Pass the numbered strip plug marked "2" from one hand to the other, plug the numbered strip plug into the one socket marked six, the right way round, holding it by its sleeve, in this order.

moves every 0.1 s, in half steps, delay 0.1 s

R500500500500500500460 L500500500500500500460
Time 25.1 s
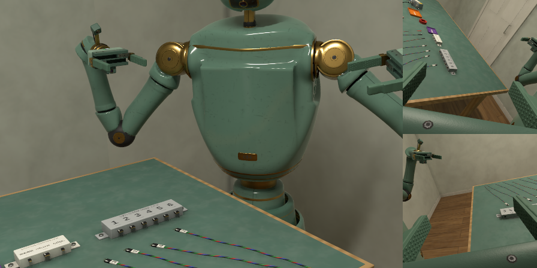C515 R449547584565512425425500434110e432609629 L585546504401517499494475597110e646595548

R497502490500500502460 L494502499498502498460
R491504473502498504460 L481504496498504496460
R487508449507496505464 L465506491495508492460
R484514425509496509500 L450510487491514489464
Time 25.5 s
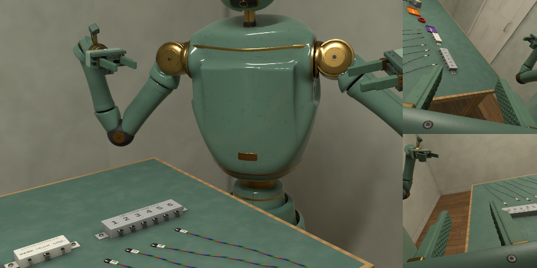C515 R447548578566516427426499433034e431608629 L581547503402520501497478597041e646593545

R493518410509496511500e474478483 L440514484489516487500
R511522406509496513500e477480470 L434516483489518487500
R529524407509496513500e480482464 L430516483488520485500
R541524409509498513500e484484459 L430516481486520485500
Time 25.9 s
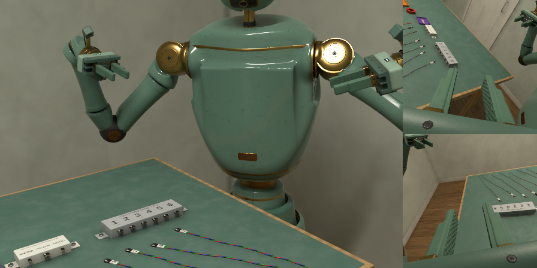C515 R449554558567527431429498430034e425603624 L567551499406531513509485599034e642587535

R550526415509496513500 L430516481487520487500
R556528420509496511500 L430516481489522487500
R560530422509496511500 L428516481489522487500
R563530425509496513500e498484438 L430516481489522487500
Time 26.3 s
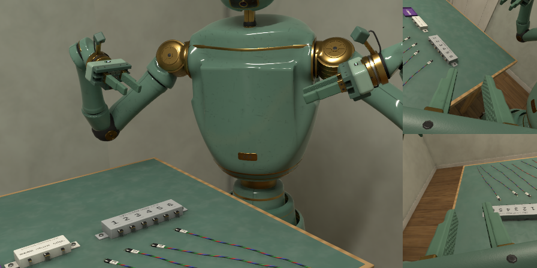C515 R461560539567539437432498427034e422599613 L551555495413541525524492597034e633580524

R557530424509494513500e501482430 L430516481489522489500
R548528417509494513500e504476425 L430516481489522489500
R539526410511496513500e508470421 L430516483489522489500
R537524408511496513500e514468418 L430514483489524489500
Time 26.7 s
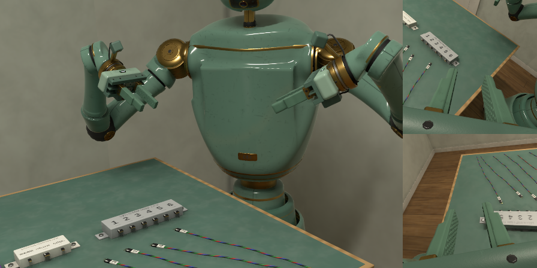C515 R472568521565551444436498423034e423593597 L536558491422551536540497591034e619572514

R537524408509494513500e520468420 L430514481489524491500
R535526408509494513500e526466421 L430514481491524491500
R533526408511494513500e532464422 L434514483491522491500
R535524408511494511500 L436514482491522491500
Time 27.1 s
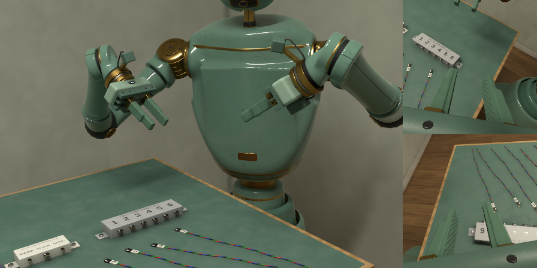C515 R479574501563562453440499420034e428586580 L521562487433559546556499583034e602562508

R534520414509494511500 L444512484493520493500
R529518425507496511500 L452508487493518495500
R522514443507498507500 L463506492496514496500
R518510458505498506500 L471504495496510496500
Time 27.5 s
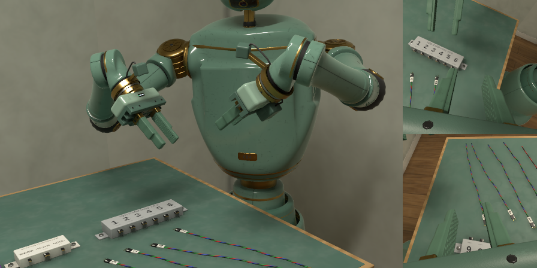C515 R485579485560569460444500417034e436578567 L511564484443563553567500574034e587552507

R512504475 L481502496
R505500489500500502500
hold
hold
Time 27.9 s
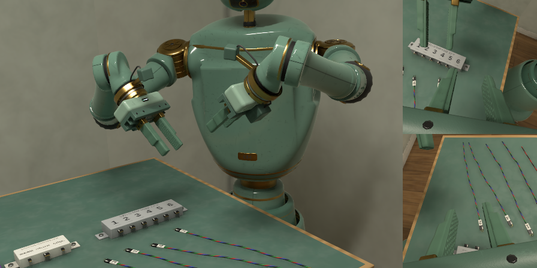C515 R486580482559571461445500417034e438575564 L508564483444564553569500572034e583550508

hold
R500498502
hold
R500496504 L500498504
hold
L502498502500502500500
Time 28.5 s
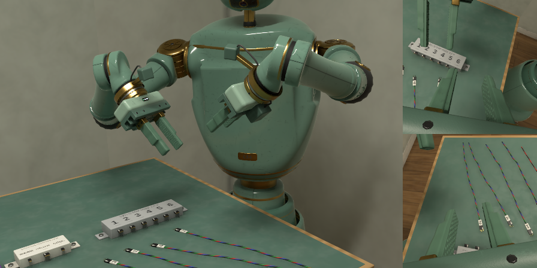C515 R486580482559571461444500417034e438575564 L508565483444564553569500573034e584550508

hold
hold
L500498502
Re484486504
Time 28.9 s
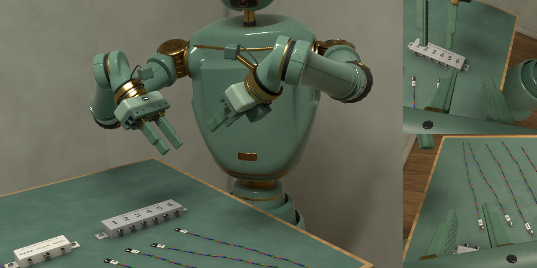C515 R486580482559571461444500417034e438575564 L509564483445564553569500572034e583549508

R502498502e469466509
Re463456512
R502498502e465452512
R502500502e467450511
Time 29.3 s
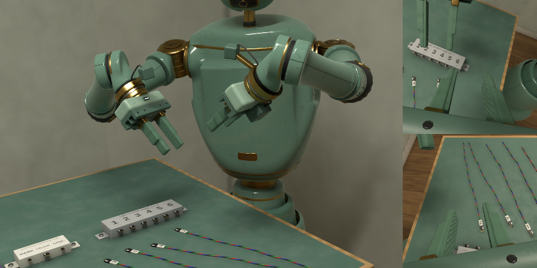C515 R486580482559571461444500417034e431567566 L509564483445564553569500572034e583549508

R500500502500498500500e471446511
Re477446510
Re481446510
R500498502
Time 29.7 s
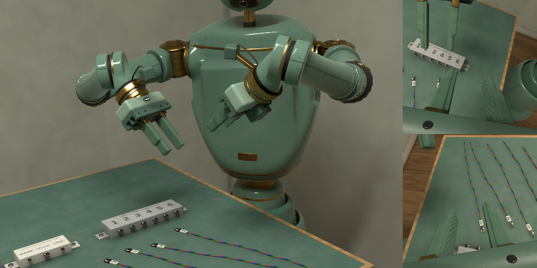C515 R486580482559571461445500417034e426555568 L509564483445564553569500572034e583549508

Re494486503
hold
hold
hold
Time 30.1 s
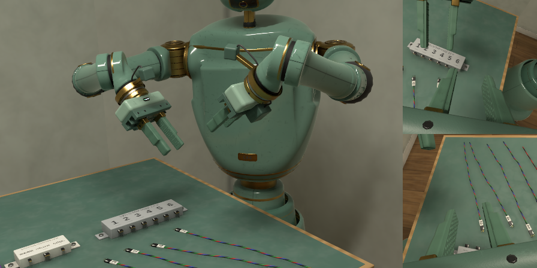C515 R486580482559571461444500417034e425553569 L508564483445564553569500572034e583550508

R502500502 L500500502
R500510500e498510498 L500510500e504508498
R500526500e496526496 L500524498e509520491
R500540500502500500500e491540493 L500538496e516534484
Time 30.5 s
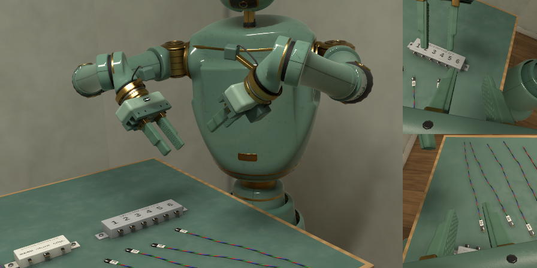C515 R486581482559571461445500417034e425556568 L509566483445564553569500572034e584552507

R500550498e487550491 L498548496e520544480
R498558498e485558491 L500556498502500500500e522554480
R500552500e485556491 L500554500e520556480
R500546502e485554491 L500546500e518554480
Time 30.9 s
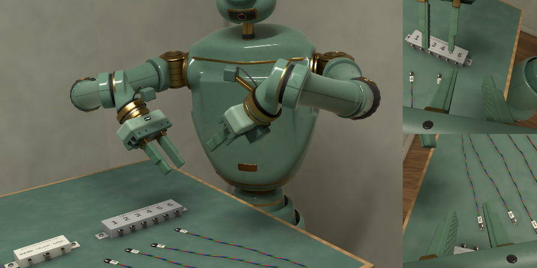C515 R486593481559571462444501417034e422568566 L508578482445564554569499572034e588563502

R500540502e487550491 L500540502e516552480
R500542502e487550491 L500542502e516550482
R500538502e487546491 L500538502e516546482
R500538502e487546491 L502536502e514548482
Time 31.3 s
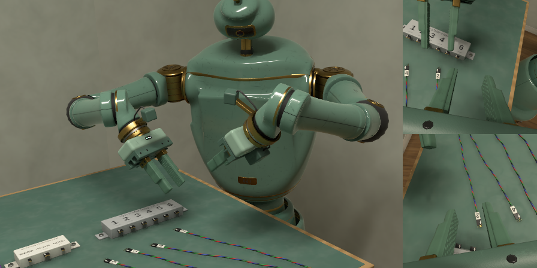C515 R486603481559571461444501417034e419579564 L508588482445564554569499572034e591573498

R500538502e487546491 L502538502e514546482
R500536502e487546491 L500538502e514544482
R500532502e487546489 L500530504498500500500e514542482
R502520504498500500500e489540489 L500518504e514536482
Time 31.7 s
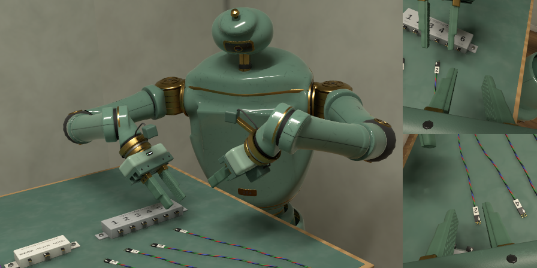C515 R486611482559571461445501417034e416589562 L508596483445564554569499572034e594583494

Re493522493 L500504504e509516491
L502496504e504500498
hold
hold
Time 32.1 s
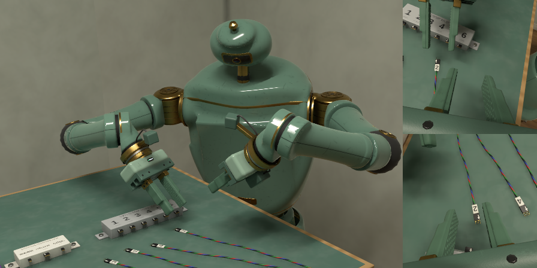C515 R486612482559571461445500417034e415591562 L509597483445565553569500572034e596585493

hold
R502512498
R503522494500500500483
R505534489 L500500502
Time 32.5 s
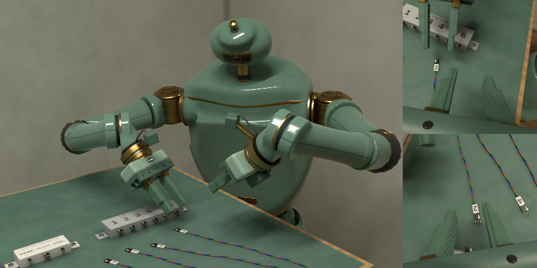C515 R486614481559571461445500417034e415593561 L509597483445565553569500572034e595585493

R505540489
R503536494
R502526498
hold
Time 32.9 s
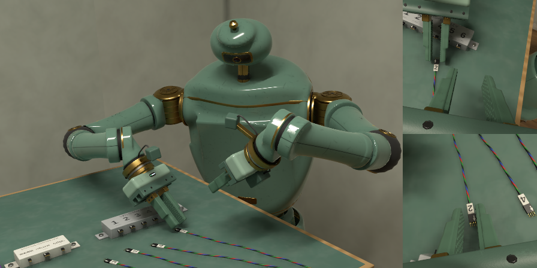C515 R487622479559571461445500417017e416596561 L508597483445565553569500572034e595585493

R500504500
hold
hold
R500500500500500500483
hold
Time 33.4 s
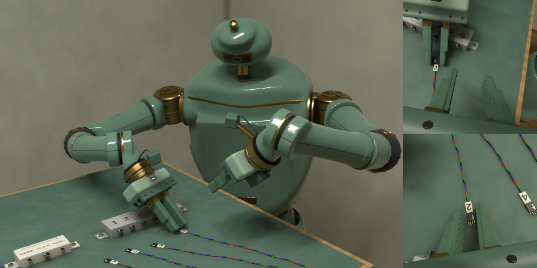C515 R487623479559571461445500417014e416597561 L508597483445565553569500572034e595585493

hold
hold
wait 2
R502482502 L487504493
R504464504 L472508483
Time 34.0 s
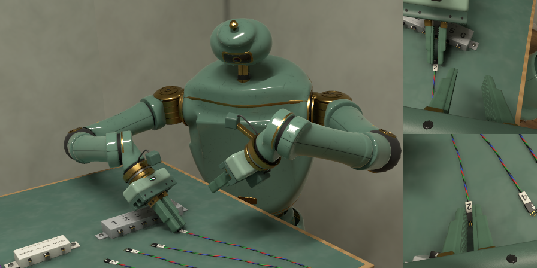C515 R487622479559571461445500417009e416596561 L507598483445564553569500572034e594585493

R511452505500512500500 L461512476
R519448504500522500500 L459514474498498502500
R521454504498524502500 L464514478
R517466504498520500500 L472510483
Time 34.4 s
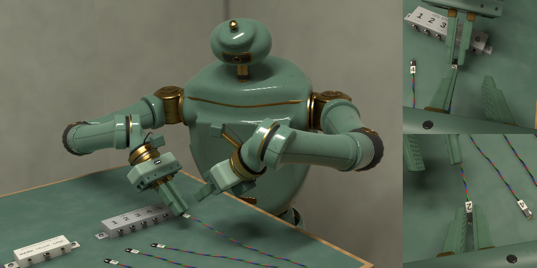C515 R490612480553571454435500424009e417591559 L499601477444564553569500572034e584583493

R510482503 L485504489
hold
R502498502500500500500
hold
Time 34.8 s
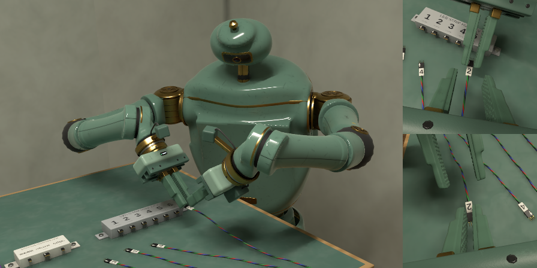C515 R492610480551571451431500427009e417590559 L497601476444564553569500573034e581583493

hold
hold
L498510504500502500486
L495522509
L489530513500502502500
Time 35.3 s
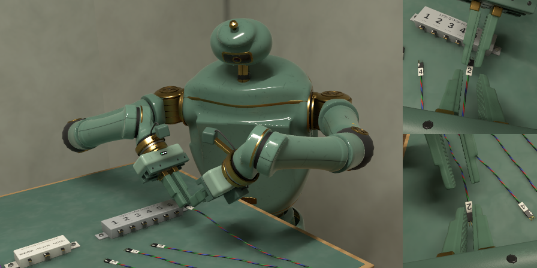C515 R492610480551571451431500427009e417590559 L497604477445564553569500572020e581584493

L485530516
L485522516
L487512513
L493504509
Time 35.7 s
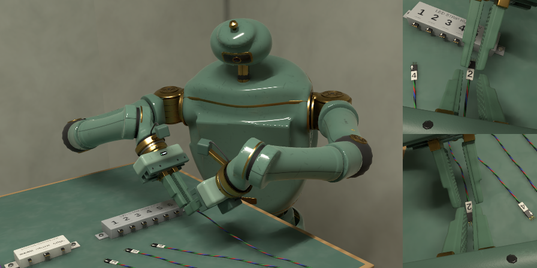C515 R492610480551571451431500427009e417590559 L493609479444563554570501572020e580588494

hold
hold
hold
L500498500500500500480
hold
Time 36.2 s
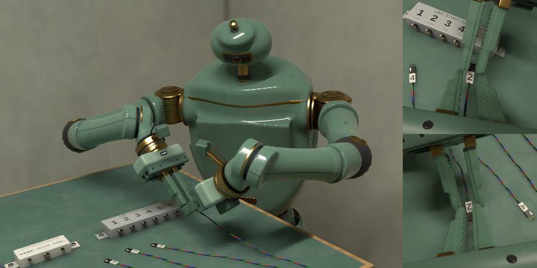C515 R492610480551571451431500427009e417590559 L493609480444563553570501572020e580588494

hold
hold
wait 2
R500500502500500500525
hold
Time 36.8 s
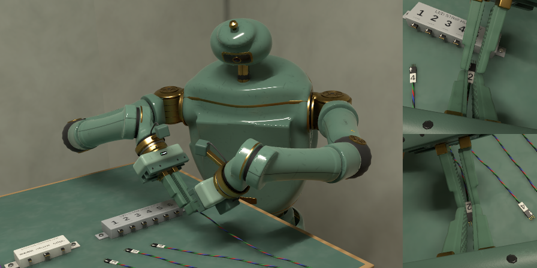C515 R492610480551571451431500427009e417590559 L493609480444563554570501572008e580588494

hold
hold
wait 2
R496488504
R487472513
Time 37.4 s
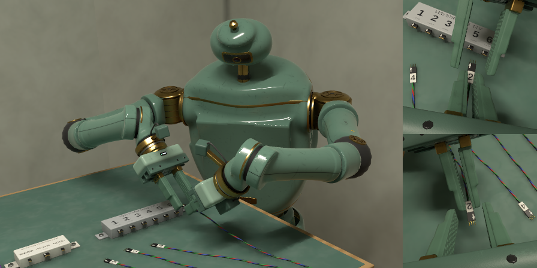C515 R492610480551571451431500427034e417589559 L493609480444563554570501572008e580588494

R474456521500500502500 L502504504500504500500
R460442524 L505512506500512498500
R447444511500496500500 L505518508500518498500
R433458489498488496500 L505520510498520498500
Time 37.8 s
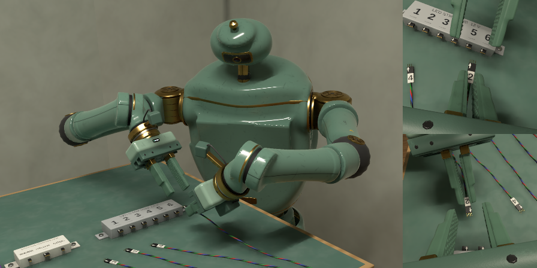C515 R485600484551571451431499427034e413584564 L494611480448564557574500567008e577587494

R424472467497482494500 L501526512498520498500
R425484457497480494500 L496528517500514498500
R429490455495480494500 L492526521500508498500
R437492458496482496500 L488518523500504500500
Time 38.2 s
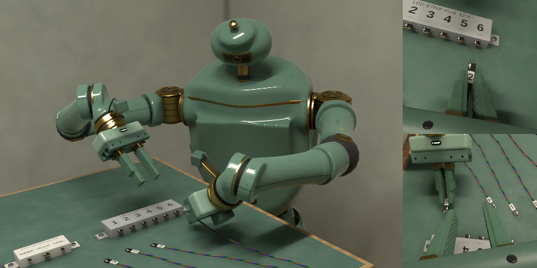C515 R469595477560568457441500419034e413583563 L493617483456565562581500558008e573588495

R446492465496486496500 L486510522
R459494474496490498500 L488504519
R474496485498494498500 L491500515
R489498493498496500500
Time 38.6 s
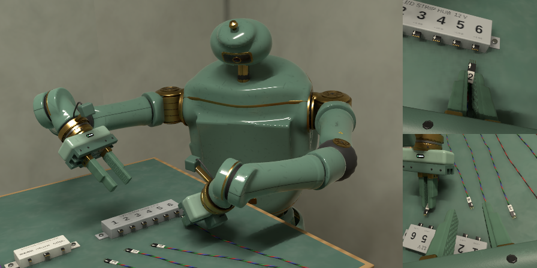C515 R458594470565565461449500414034e416581559 L491619487456565563582500557008e573591495

hold
R500498502
hold
L498498502
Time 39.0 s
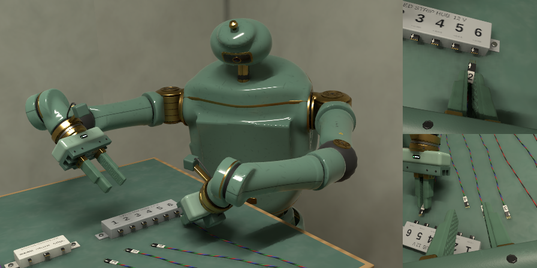C515 R457594469566565462450499413034e416581559 L491619488456564563582500557008e573591495

L497498506
L495498511
L495500511
L495500509
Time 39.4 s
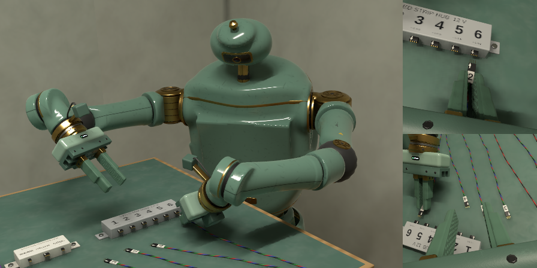C515 R457594469566565461450499413034e416581559 L490619489456565563582500557008e573591495

hold
hold
hold
L502498502
L502496504
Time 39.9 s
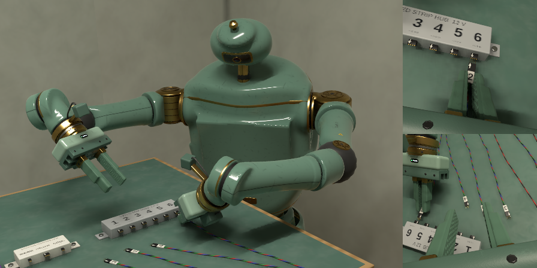C515 R457594469566565461450499413034e416581559 L489619490456564563582500557008e573591495

hold
L500498502
hold
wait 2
L498498502
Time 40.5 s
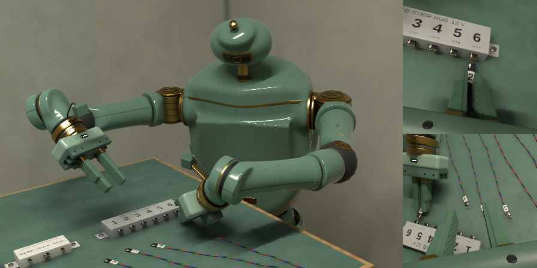C515 R457594469566565461450499413034e416581559 L489619490456564563582500557008e573591495

hold
L498498504
L497498506
L495498509
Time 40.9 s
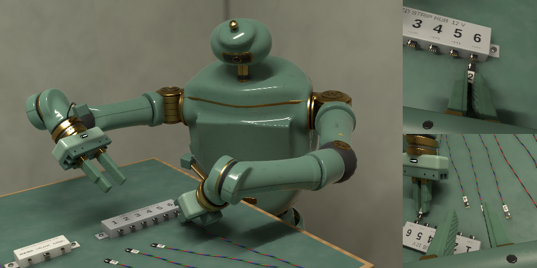C515 R457594469566565461450499413034e416581559 L489619490456565563582500557008e573591495

L495498511
R500498502 L493498513
L491500515
L492500517
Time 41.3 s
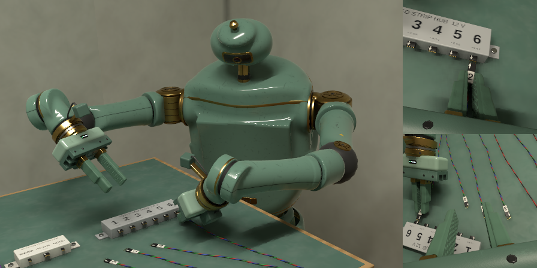C515 R457594469566565462450499413034e416581559 L489619491456565562582500558008e573591495

R500498502 L491500515
hold
hold
hold
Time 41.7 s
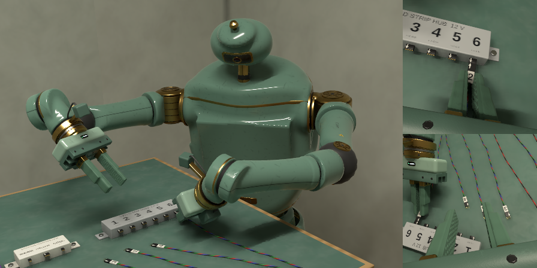C515 R457594469566565461450499413034e416581559 L488619491456565562582500557008e573592495

L499498506
L500498502
L500498500
R500498504 L500498500
hold
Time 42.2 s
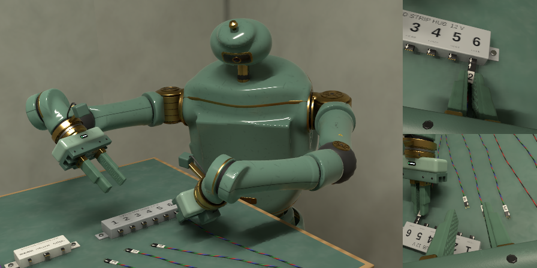C515 R457594469566565461450499413034e416581559 L488619491457565563582500557008e573592495

hold
R500498500
hold
L502498500
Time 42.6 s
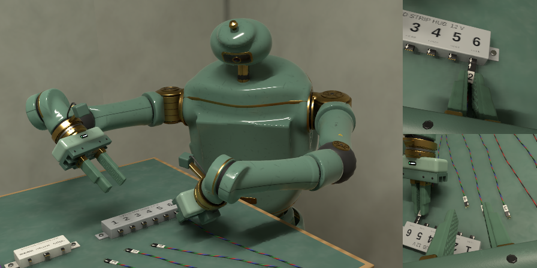C515 R457594469566565461450499413034e416581559 L488619491456564563582500557008e573592495

L502498500500500500512
hold
hold
hold
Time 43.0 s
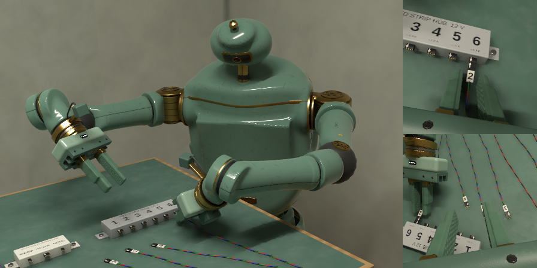C515 R457594469566565461450499413034e416581559 L488619491456564563582500557020e573592495

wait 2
L500496502
L500480502
L498458504
L497436508
L493424513
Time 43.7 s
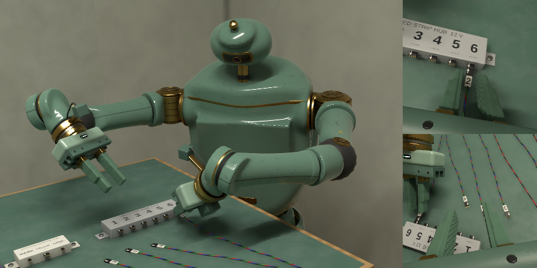C515 R457594469566565461450499413034e416581559 L488611492456564563582500557020e573587495

L489424515
L489432515
L491446513
L495458511
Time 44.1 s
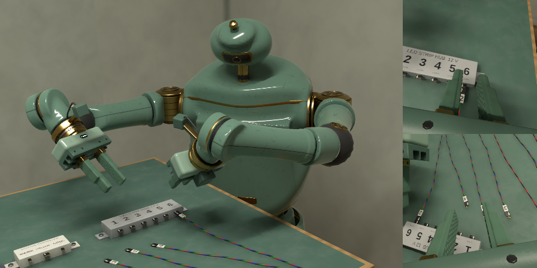C515 R457594469566565461450499413034e416581559 L486597494457565563582500557020e570580495

L497476506
hold
L500498502
hold
